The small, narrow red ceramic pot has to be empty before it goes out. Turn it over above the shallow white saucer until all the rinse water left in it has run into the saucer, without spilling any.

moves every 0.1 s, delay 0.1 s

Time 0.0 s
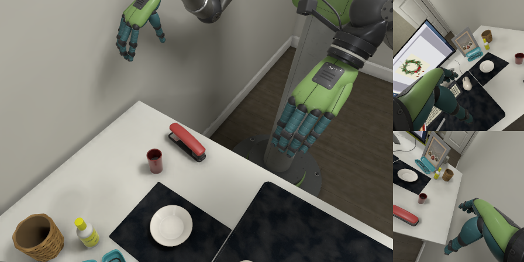C550 R467622425500600500429500429096t515488623i521606624m504606625r487607622l472604602e512632497 L549608341501600500570499571096t515512623i521394624m504394625r487393622l472396602e643596351

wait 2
Li501500500r500511501l500502501
Li502500500m501500500r500542494l502524507
Lm502500500r502563467l506554496
Lr503549448l507560468
Li501500500r502521458l504536455
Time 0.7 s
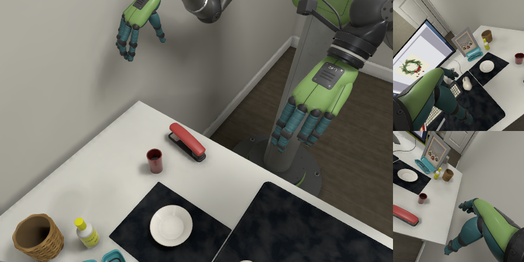C550 R467622425500600500429500429096t515488623i521606624m504606625r487607622l472604602e512632497 L549608341501600500570499571096t515512623i523395624m505394625r489452601l476440605e643596351

Ll501510466
Ll500500487
Li500502501r500499495l501499494
L497502501501500501500t500494501i500508501m500506500r500499496
L493504502502500502500t500489501i500507501m500512500
